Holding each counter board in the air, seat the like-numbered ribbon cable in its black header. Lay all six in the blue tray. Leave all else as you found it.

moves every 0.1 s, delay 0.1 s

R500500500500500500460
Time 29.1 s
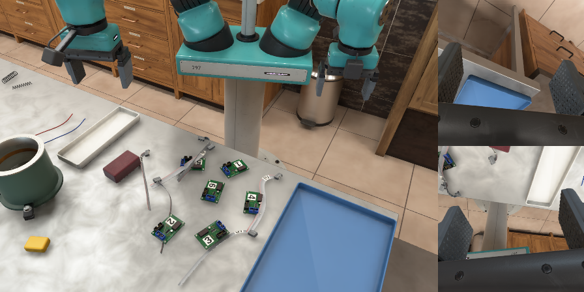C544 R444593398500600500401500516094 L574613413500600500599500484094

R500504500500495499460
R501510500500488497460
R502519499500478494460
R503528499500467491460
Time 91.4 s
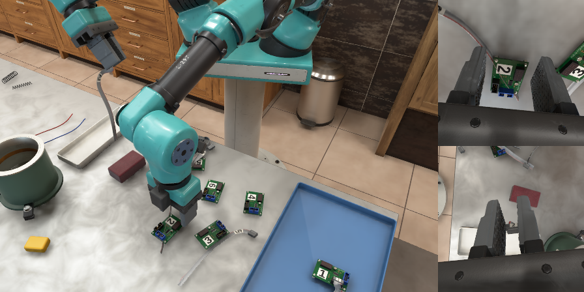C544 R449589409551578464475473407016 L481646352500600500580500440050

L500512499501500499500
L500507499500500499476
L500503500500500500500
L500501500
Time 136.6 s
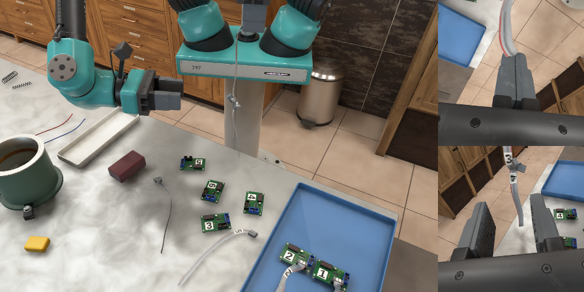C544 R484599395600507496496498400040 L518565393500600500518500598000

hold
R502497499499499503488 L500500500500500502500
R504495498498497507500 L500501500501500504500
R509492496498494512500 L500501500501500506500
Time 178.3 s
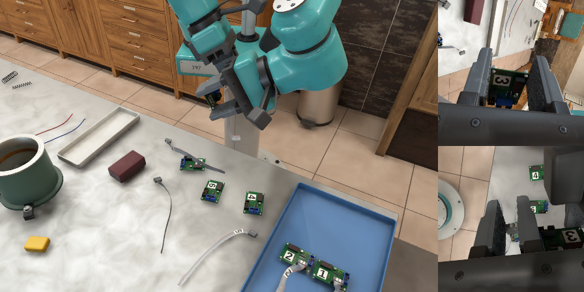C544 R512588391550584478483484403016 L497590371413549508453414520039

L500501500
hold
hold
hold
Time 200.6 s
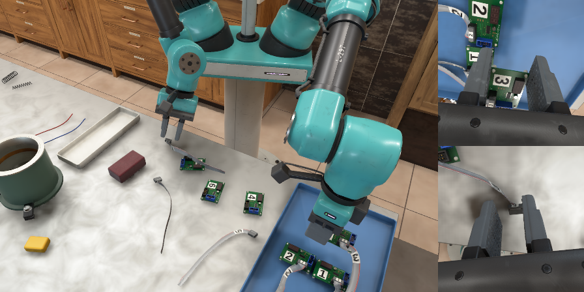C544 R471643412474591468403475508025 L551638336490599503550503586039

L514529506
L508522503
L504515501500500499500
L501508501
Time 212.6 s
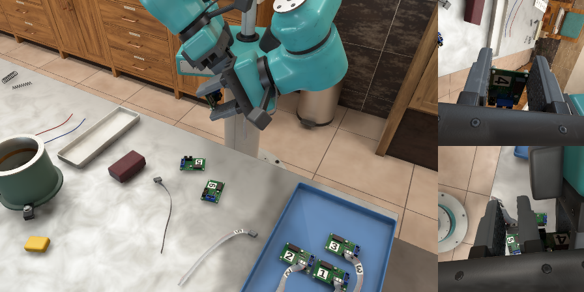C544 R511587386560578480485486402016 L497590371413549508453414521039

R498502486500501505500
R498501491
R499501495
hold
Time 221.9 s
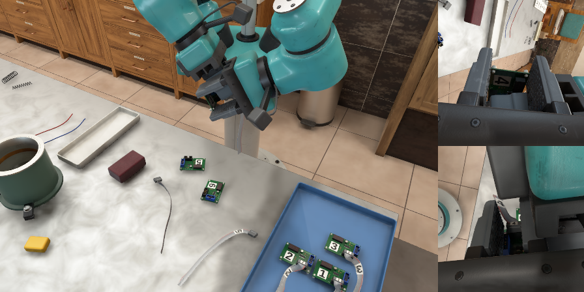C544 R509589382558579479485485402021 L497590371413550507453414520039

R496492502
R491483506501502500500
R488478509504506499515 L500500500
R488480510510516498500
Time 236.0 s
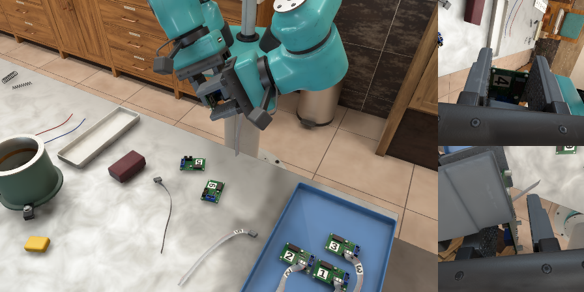C544 R502592383541585468414548517034 L497590371413549508453414520039

R483479510499497503492
R473483511499494507500 L502500496496502499500
R464497509499490511500 L506501490489504497500
R461516503499487516500 L511502480478508494500
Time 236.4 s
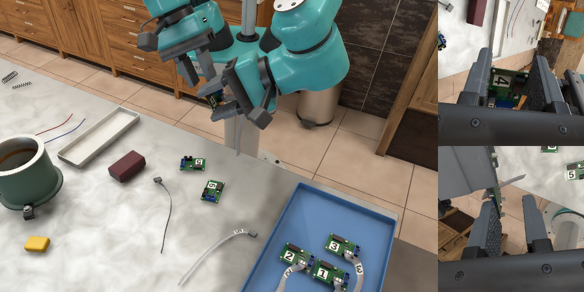C544 R491586387536588470408540508026 L498590369415552507452417528039

R461535497500484520500 L517503468467513490500
R468548493501482521500 L521506461461518486500
R475553491502481521500 L523507458458521484500
R481556489503481521500 L524508456459523482500
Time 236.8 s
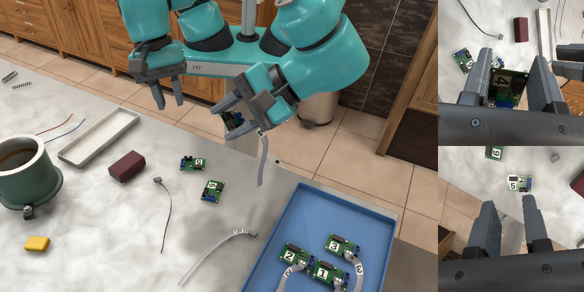C544 R477605384514597478402510482026 L507592353426568494455458579039

R485557488504481520500 L525509457461525480500
R488557488505482518500 L525510457463527478500
R490557489505483517500 L525510456465528476500
R492551490505486514500 L524511457467530474500
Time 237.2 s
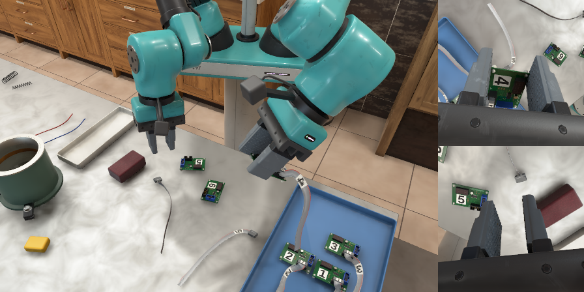C544 R471629380492599486412487455026 L518596334445581479489518598039

R494542492503491509500 L524513458470531473500
R496530495502495505500 L521519465476527476500
R499517497 L516525476483520481500
R500508498 L512532489490513487500
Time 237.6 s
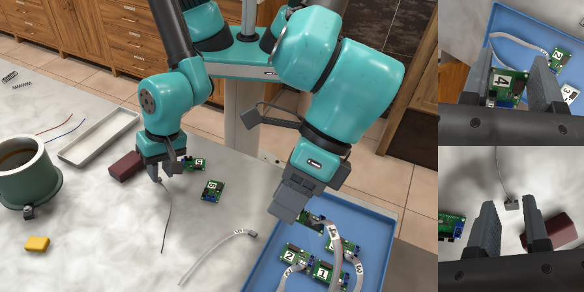C544 R469643377484598489418481447026 L527604319464587467539546580039

R500503500 L509538503498505493500
L510540515505501494500
R500500500 L513539525511501493500
L515536532514500492500
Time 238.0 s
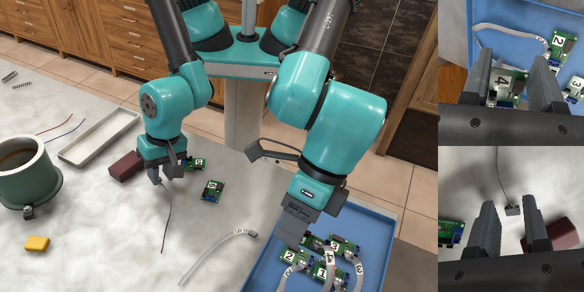C544 R469643377484598489417481447026 L532621325472592473548537580039

L516535535516500490500
L515535535517500490500
L513537533516500491500
L511535528513500492500
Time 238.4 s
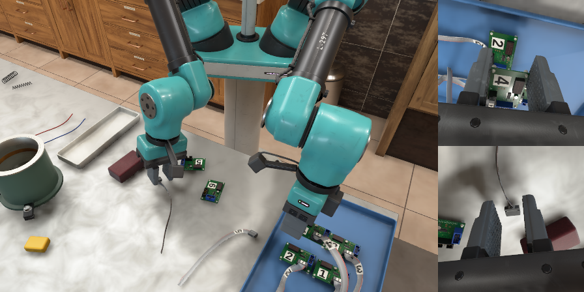C544 R469644377484598489417481447026 L539636340486599496551511585039

L507530519509500494500
L504525512505500497500
L502519506
L501511502
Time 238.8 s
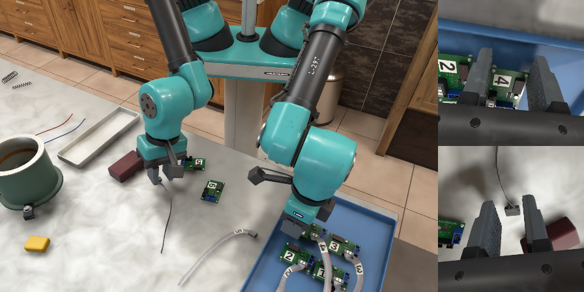C544 R469644377484598489417481447026 L541647346491599504551501586039

L500506500500500500510
L500503500500500500509
hold
hold
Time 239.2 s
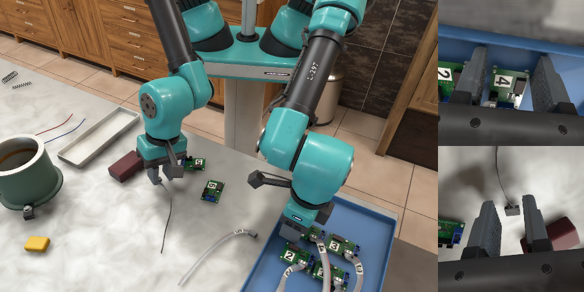C544 R469644377484598489417481447026 L541649346491600504551501586047

hold
L500499500
L500496500
L500491499
L500487500
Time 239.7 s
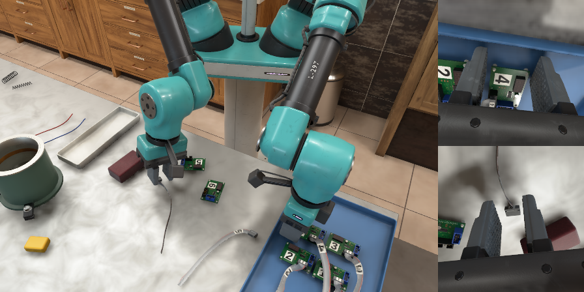C544 R469644377484598489417481447026 L541647346491600504551501586048

L500488500
L500491500
L500495500
hold
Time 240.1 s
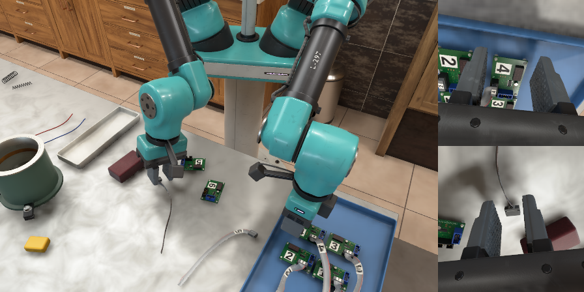C544 R469643377484598489417481447026 L541643346491600504551501586048

hold
R501503498500499500496
R501506497
R501509496
R501510496499499500500
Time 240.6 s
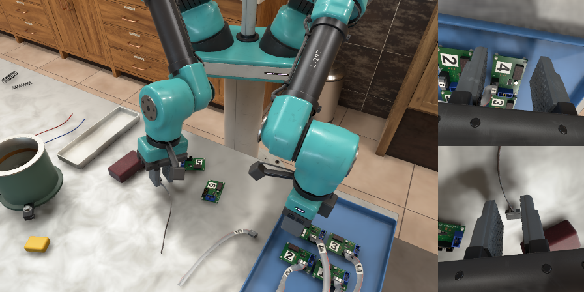C544 R469645376485598489418481446022 L541643346491600504551501586048

R500509497
R499506499500500500485
hold
hold
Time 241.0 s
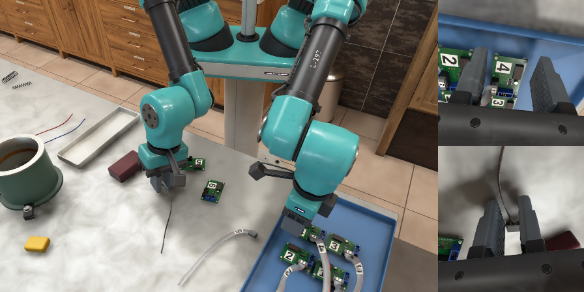C544 R469649375485598488418481446017 L541643346491599504551501586048

hold
R500500500 L499498500500501500506
R500496500 L497493502499504500500
R500490500 L493486506499508500500
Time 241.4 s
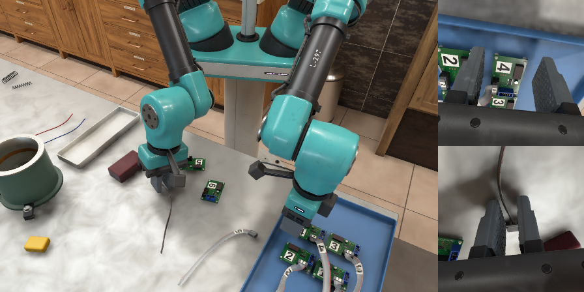C544 R469648375485598488418481446016 L540642346491600504553501585054

R500477501500498498500 L484479514498518499500
R500463503500494496500 L474477521497528499500
R499450506500488492500 L465480528497536499500
R498445510500482488500 L460489533497539498500
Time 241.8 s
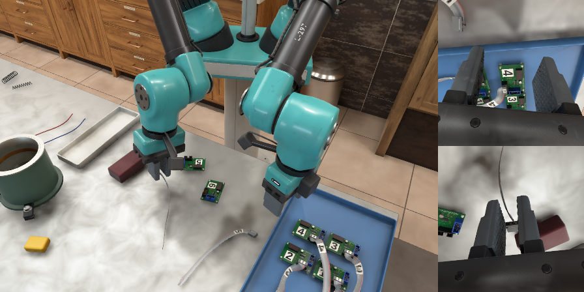C544 R469633376492599487423486438016 L530633355494600503582503557054

R497445514499478486500 L460497533497538498500
R497447517498476484500 L462503532498537499500
R495447521497475483500 L463509530498536499500
R493448525495474483500 L464516529498534498500
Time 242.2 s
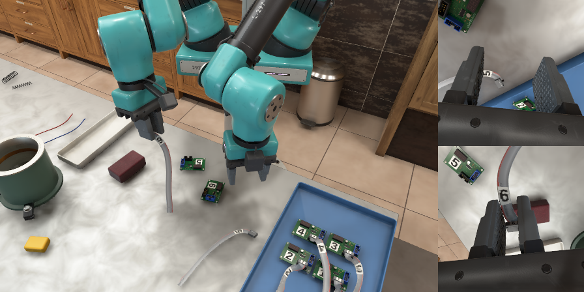C544 R467609384520597485447498415016 L512633369498600501600502503054

R492450528493475483500 L470520524499528498500
R490450531491475482500 L477523519499520499500
R491460527492480485500 L487520511499511500500
R494473520494486489500 L493513505500504500500
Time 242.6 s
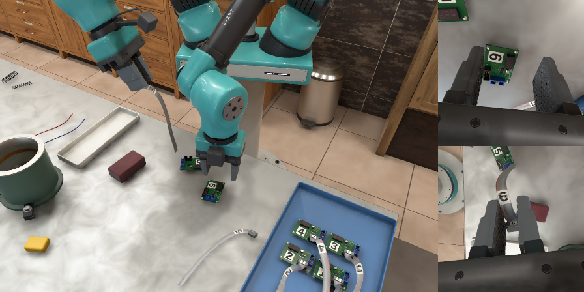C544 R464589396547587485479495402016 L502642377500600500596500471054

R496485512496492494500 L498506501
hold
R500500501500499499500 L500501500
hold
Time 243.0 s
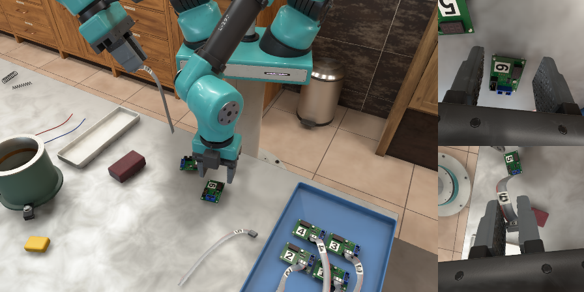C544 R463585399554583486486493401016 L501644378500600500596500471054

hold
hold
hold
hold
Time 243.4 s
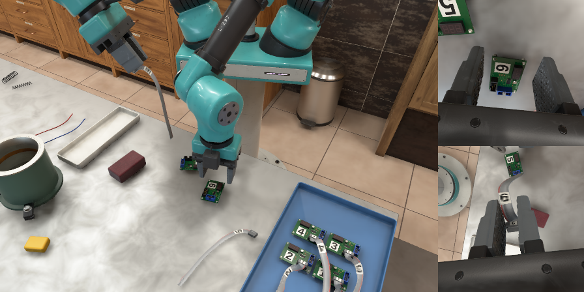C544 R463585399554583486486493401016 L501644378500600500596500471054

hold
hold
hold
hold
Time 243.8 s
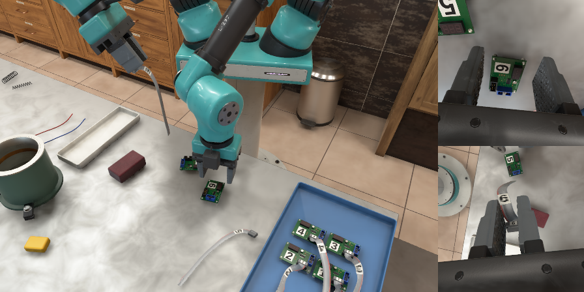C544 R463585399554583486486493401016 L501644378500600500596500471054

hold
hold
L500503499500500500496
L500507499
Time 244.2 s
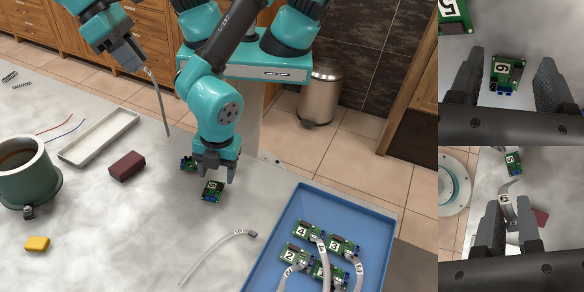C544 R463585399554583486486493401016 L501645378500600500596500471052

L499510499
L499511498
L500510498
L500506500500500501476
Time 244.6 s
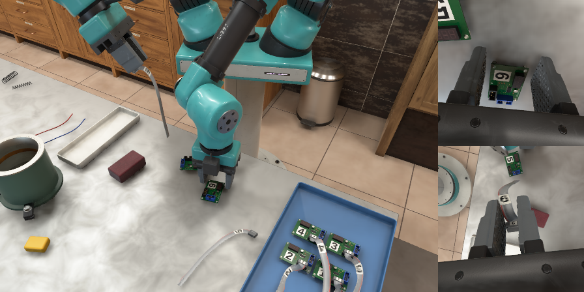C544 R463585399554583486486493401016 L501649377500600500596500471050

hold
L500501500500500500500
hold
L500500500
L500496500
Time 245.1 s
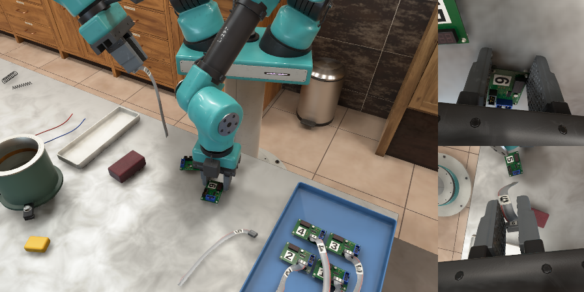C544 R463585399554583486486493401016 L501650377499600500596501471039

L499491500500499500500
L499481500500496501500
L500473500501492503500
L499468499502482506500
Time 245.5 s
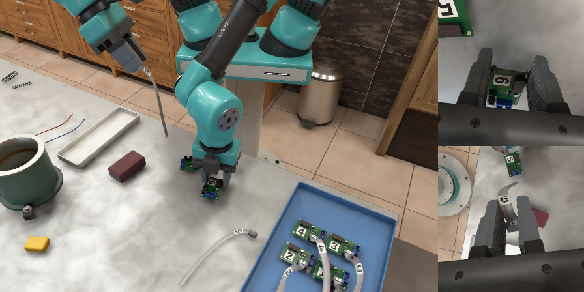C544 R463585399554583486486493401016 L501644377498600500597502475039

L498468499504471509500
L498471499506462511500
L498475499509457513500
L497477499511456514500
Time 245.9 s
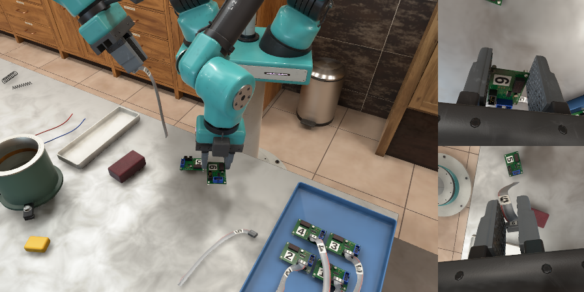C544 R463585399554583486486493401016 L500631377483599503596516524039

L497476498513457513500
L497476498516457513500
R501500500 L498476498519458513500
R508499499 L498475498521459513500
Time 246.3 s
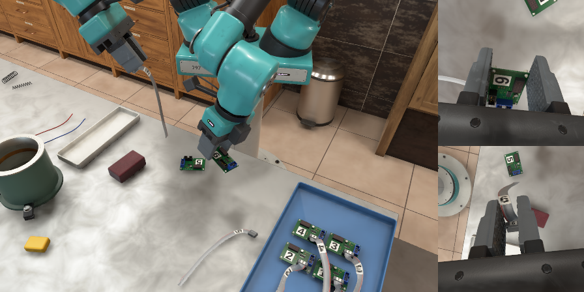C544 R463585399554583486486493401016 L499620376461592505555519581039

R518499499 L497475497522461513500
R534499499499501500500 L498475497525462512500
R546499498498501499500 L499475497528464512500
R554498496498501499500 L499475497530465512500
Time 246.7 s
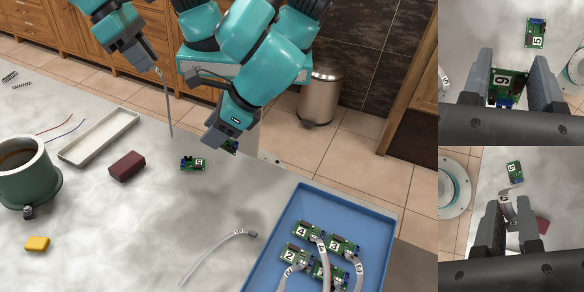C544 R474584399554583485485492401016 L498609375441581506498491600039

R557499494498501499500 L499476496531467512500
R558501493497501499500 L498475496534468512500
R553503491497501499500 L499475495535470511500
R544503489498501499500 L500476496534474511500
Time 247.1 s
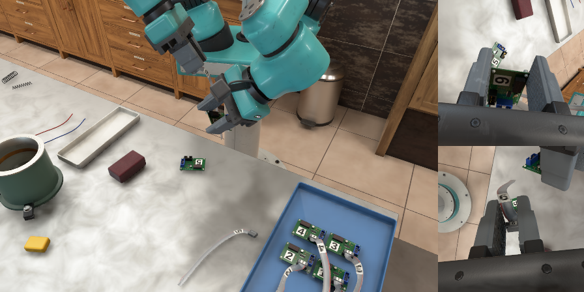C544 R498585396554582481483488402016 L497599373424565508458443570039

R534505488498501499500 L499478496532478510500
R521505491 L499484497526484507500
R510503494 L500490498517490505500
R503501496 L500495499508495503500
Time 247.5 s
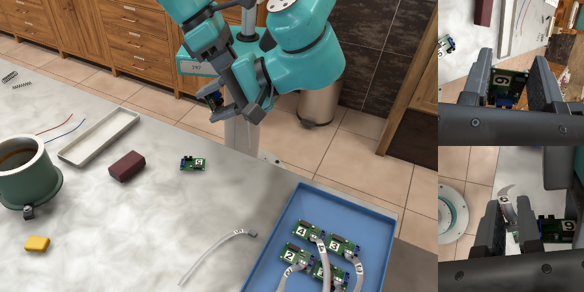C544 R511586392554581479482486403016 L497590372415551508452416525039

hold
hold
hold
hold
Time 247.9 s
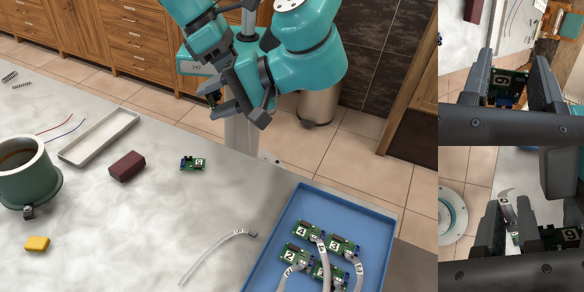C544 R512587391555581479482486403016 L497590371413549508453414520039

hold
hold
hold
hold
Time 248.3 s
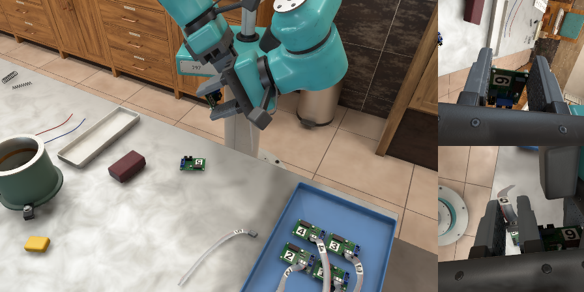C544 R512587391555581479482486403016 L497590371413549508453414520039

hold
hold
R499500497
R499501494500500501500
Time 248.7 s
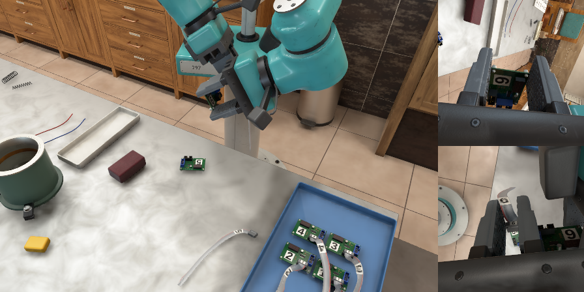C544 R511587390555581479482486403016 L497590371413549508453414520039

R498502489
R497501485500501502500
R496502485
R497502487499500501500
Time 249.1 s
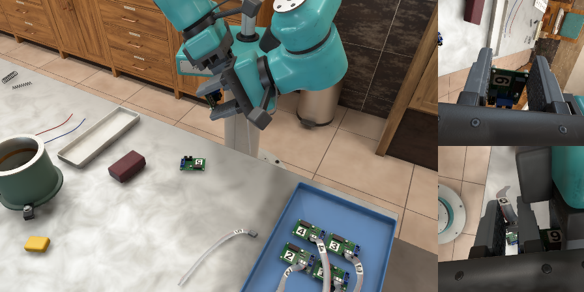C544 R510587385552582479482486403016 L497590371413549508453414520039

R497501491499500501500
R499500496
hold
R500500499
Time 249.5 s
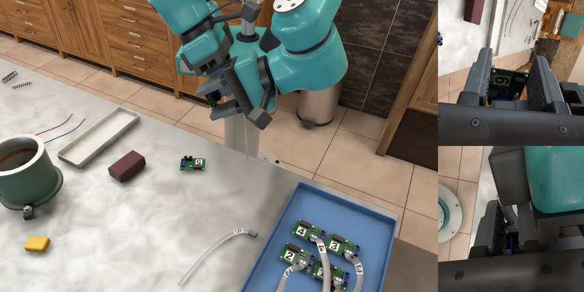C544 R510588382552583478482485403016 L497590371413549508453414520039

hold
hold
R500501500
R499501500
R499501499
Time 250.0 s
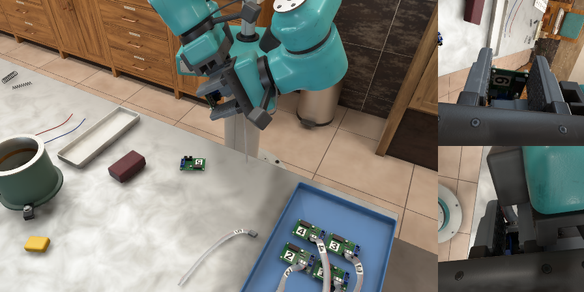C544 R509588382552583478482485403016 L497590371413549508453414520039

R499501499
R499502499
R498502500
R498502500
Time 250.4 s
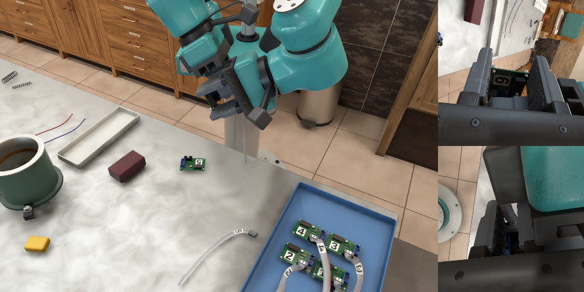C544 R509589382552583478482485403016 L497590371413549508453414520039

R497501500
R498501500500500501500
R498501500
hold
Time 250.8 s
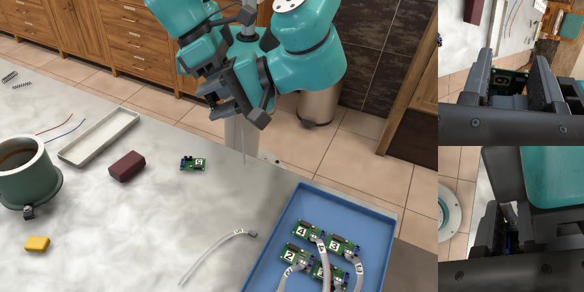C544 R508589382551583478482485403016 L497590371413549507453414520039

hold
hold
R499501500500500500510
R499501500500500500505
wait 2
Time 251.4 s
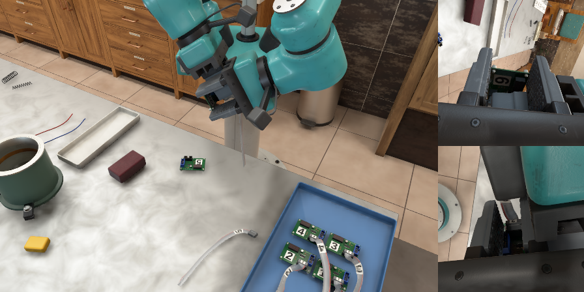C544 R508589382552583478482485403021 L497590371413549508453414520039

R499498500
R497494501
R494487504501501500500
R490480508502503500500
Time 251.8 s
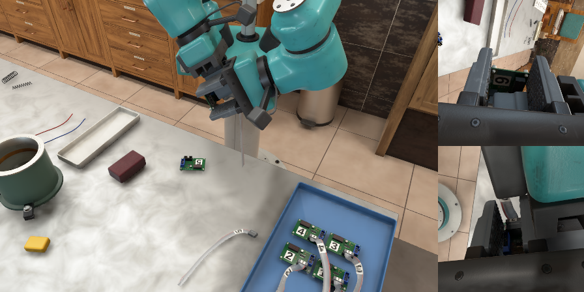C544 R507587382551583478482486403021 L497590371413549508453414520039

R488479510505511498515
R489484510511522495500
R491491508516531493500
R493497506519537492500
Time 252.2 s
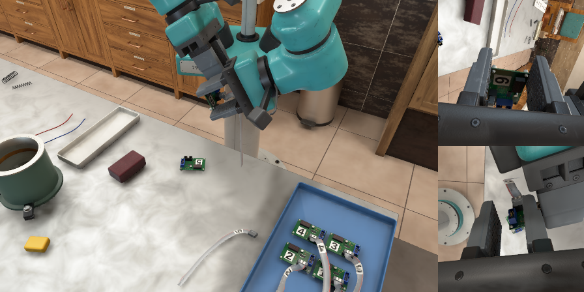C544 R502580386550583476459498409035 L497590371413549508453414520039

R493501504520541491500
R493503502520542490500
R494504501519542489500
R495506499519542489500
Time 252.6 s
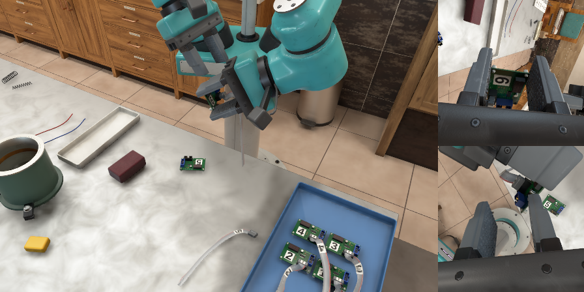C544 R499580388546584471416529454036 L497590371413549508453414520039

R498508496517539489500
R502512493513531491500
R506517491509521494500
R510522489504510497500
